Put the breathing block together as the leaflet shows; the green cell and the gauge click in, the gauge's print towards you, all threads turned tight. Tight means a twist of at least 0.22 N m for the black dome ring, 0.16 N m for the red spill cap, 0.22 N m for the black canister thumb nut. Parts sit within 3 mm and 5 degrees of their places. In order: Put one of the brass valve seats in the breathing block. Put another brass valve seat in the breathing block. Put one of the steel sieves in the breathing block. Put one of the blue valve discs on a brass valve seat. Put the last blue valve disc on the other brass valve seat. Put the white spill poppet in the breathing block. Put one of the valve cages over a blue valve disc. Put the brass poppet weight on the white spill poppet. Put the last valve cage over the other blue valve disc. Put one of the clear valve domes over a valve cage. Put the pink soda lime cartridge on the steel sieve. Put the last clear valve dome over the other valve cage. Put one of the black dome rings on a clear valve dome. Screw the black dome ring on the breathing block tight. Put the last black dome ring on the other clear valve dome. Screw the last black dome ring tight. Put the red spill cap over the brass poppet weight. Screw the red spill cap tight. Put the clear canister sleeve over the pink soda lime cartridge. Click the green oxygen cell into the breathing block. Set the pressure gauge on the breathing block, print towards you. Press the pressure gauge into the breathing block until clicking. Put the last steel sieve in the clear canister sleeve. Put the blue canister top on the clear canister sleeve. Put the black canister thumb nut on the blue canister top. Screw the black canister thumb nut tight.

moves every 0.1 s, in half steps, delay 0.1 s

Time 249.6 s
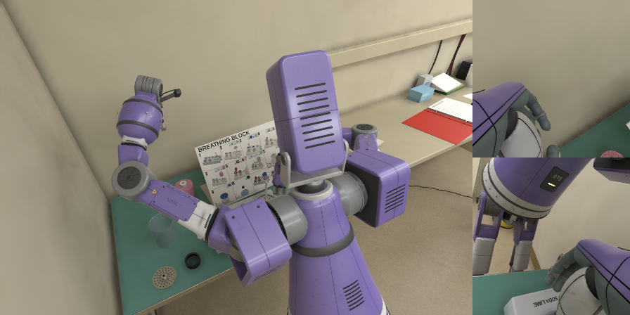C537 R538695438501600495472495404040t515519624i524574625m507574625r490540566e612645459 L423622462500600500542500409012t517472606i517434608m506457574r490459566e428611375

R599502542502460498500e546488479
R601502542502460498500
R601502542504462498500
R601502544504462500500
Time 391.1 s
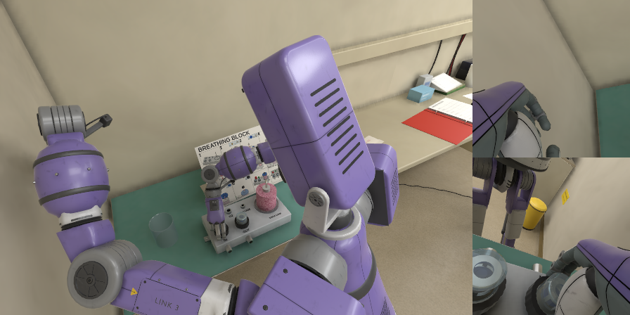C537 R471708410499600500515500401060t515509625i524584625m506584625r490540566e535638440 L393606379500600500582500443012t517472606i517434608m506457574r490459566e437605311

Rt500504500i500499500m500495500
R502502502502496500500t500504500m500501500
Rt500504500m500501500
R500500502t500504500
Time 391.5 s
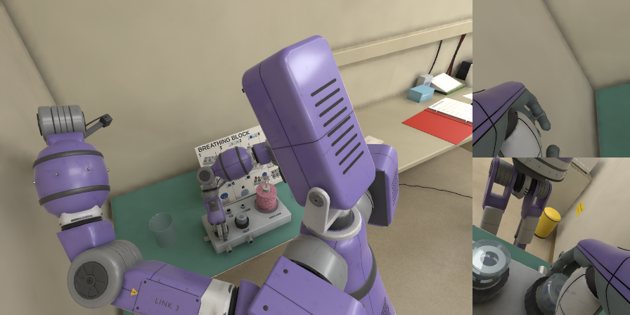C537 R471708410499600500525500403055t515513625i524583625m506583625r490540566e531638439 L393606378500600501582500443012t517472606i517434608m506457574r490459566e437605311

R500500502500516500500t500501500i499498500m500498500
R500500500500554500500t500505499i499495500m500495499r500501499
R502502500500588500500t501510499i499493500m500493499r500500497
R502500502500602500500t501512499i499493500m500493499e585488534
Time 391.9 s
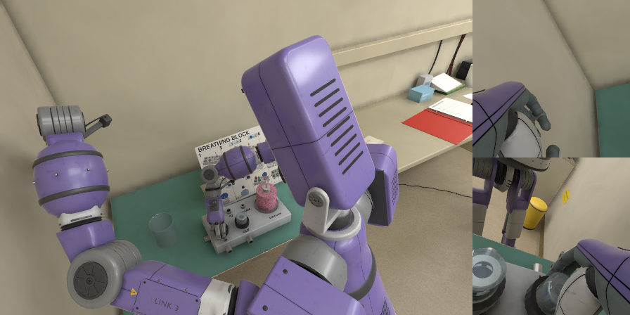C537 R471708410499600501501501400053t515514624i524582625m506582625r490540565e535638440 L393606378500600501582500443012t517472606i517434608m506457574r490459566e437605311

R502500502500604500500t502513499i499492500m500493499r500500497
R500500500500596500500m500492499r500500497
R500502500500588500500t501511498r500500497
R500502500500580502500r500500497
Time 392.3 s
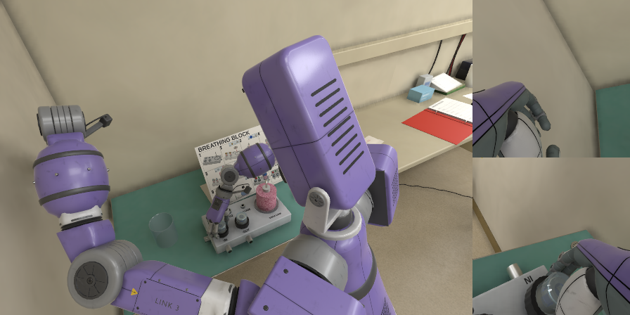C537 R471708410500600502437501422051t515515625i524582626m506581625r490540561e550635446 L393606378500600501582500443012t517472606i517434608m506457574r490459566e437605311

R502502500500574502500
R502500498500572500500t500512498r500501497
R500502498500574498500
R500502500500580500500
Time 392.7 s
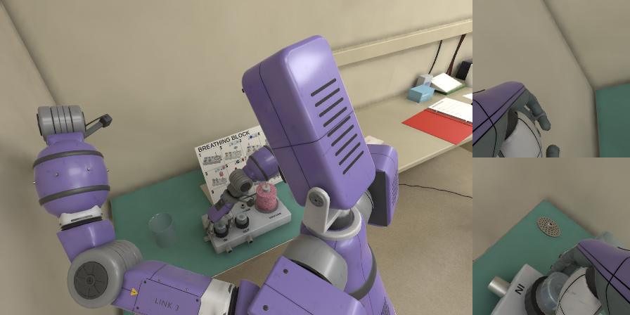C537 R472709410501600501407501464051t514515624i524582626m506581625r490541558e556633448 L393606379500600501582500443012t517472606i517434608m506457574r490459566e437605311

R500500500500588500500t502513499i500493499m500494499r500501499
R500500500502596500500
R498500500502606500500
R498500500502608500500r500501499e443556467
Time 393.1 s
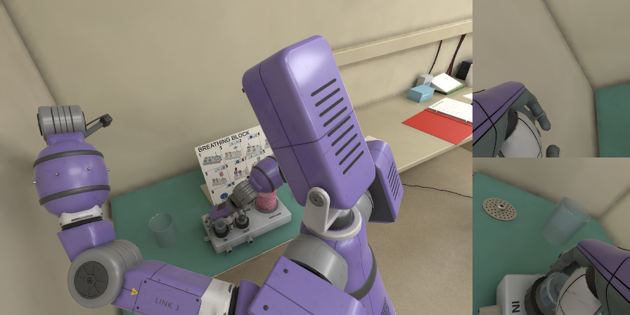C537 R472709410501600501404501526051t515514624i524581625m506581625r490542556e558643445 L393606379500600501582500443012t517472606i517434608m506457574r490459566e436605311

R498500500500608500500
R498500500502608500500
R498500500502596498500t501509499i499496500m500496499e427546451
R498500500502564498500t500503500i500499500m500499500
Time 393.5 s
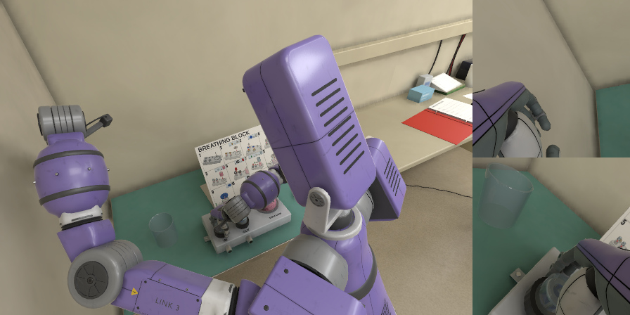C537 R471709410500600500447500585051t514514625i524580625m506580625r490543555e546654438 L394606379500600500582500443012t517472606i517434608m506457574r490459566e437605311

R498500500502528498500t501500500i500501500m500501500
R500500500500504498500t501499500i500502500m500502500
R500500500500482498500t501499500i500503500m500503500
R500500500500442500500t501498500i500503500m500503500
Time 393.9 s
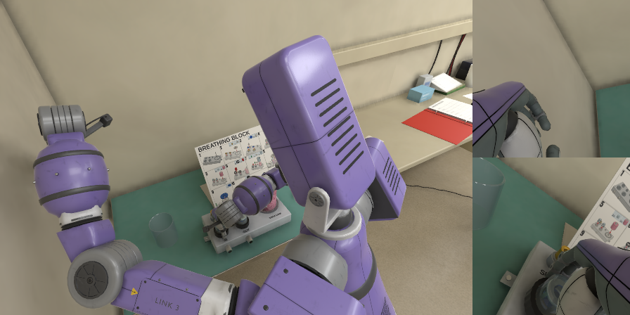C537 R471708410501600500463501593055t514511625i524582625m507582625r490543555e539658433 L394606379500600501582500443012t517472606i517434608m506457574r490459566e437605311

R502502502500408500500t501495500i500505500m500505500r500499503e565454549
R504502502500390500500i500503500r500499505
R504500500498386500500m500502500r500499506
R502498500498384500500t500499500r500499506e561438535
